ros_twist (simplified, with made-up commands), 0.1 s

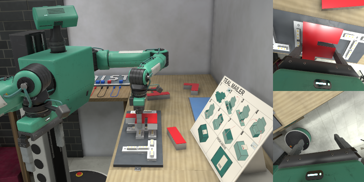R 405 -564 222, 0 0 -100, 0 -100 0, 110. L 474 -27 77, 0 0 -100, 28 -96 0, 102. Base. Camera 862 -1034 606, -35 87 -34, 93 35 -4

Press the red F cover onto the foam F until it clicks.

right_twist: {linear: {x: 0.000, y: 0.000, z: 0.000}, angular: {x: 0.00, y: 0.00, z: 0.00}}
right_gripper: {position: 0.110}
left_twist: {linear: {x: 0.002, y: -0.027, z: -0.042}, angular: {x: 0.00, y: 0.00, z: 0.00}}
left_gripper: {position: 0.092}
cmd_vel: {linear: {x: 0.000, y: 0.000}, angular: {z: 0.00}}
